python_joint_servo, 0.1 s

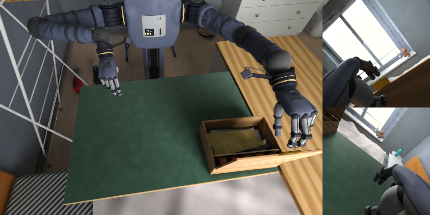R joints 103 65 -91 136 -122 73 -107, 477 -190 182, 17 7 -98, 98 8 17, 60, tips 15 10 125, 24 84 126, 6 84 125, -10 40 66, -21 39 60. L joints 93 33 -64 50 52 -43 21, 839 319 333, 57 0 -82, -82 -1 -57, 45, tips 15 -17 125, 24 -76 125, 6 -76 125, -10 -40 66, -21 -39 60. Torso joints 579. Base. Camera 1033 -50 799, -57 6 -82, 9 100 0
right.servo_j([1.789, 1.126, -1.587, 2.369, -2.124, 1.276, -1.872])
right.gripper.move(0.060)
right.move_thumb(0.015, 0.010, 0.125)
right.move_index(0.024, 0.084, 0.126)
right.move_middle(0.006, 0.084, 0.125)
right.move_ring(-0.010, 0.040, 0.066)
right.move_little(-0.021, 0.039, 0.060)
left.servo_j([1.622, 0.568, -1.125, 0.869, 0.915, -0.747, 0.362])
left.gripper.move(0.045)
left.move_thumb(0.015, -0.017, 0.125)
left.move_index(0.024, -0.076, 0.125)
left.move_middle(0.006, -0.076, 0.125)
left.move_ring(-0.010, -0.040, 0.066)
left.move_little(-0.021, -0.039, 0.060)
torso.move(0.579)
base.move(0.000, 0.000, 0.000)

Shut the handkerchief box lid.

right.move_thumb(0.015, 0.009, 0.125)
right.move_index(0.024, 0.085, 0.125)
right.move_little(-0.021, 0.039, 0.059)
left.servo_j([1.633, 0.503, -1.117, 0.738, 0.947, -0.699, 0.285])
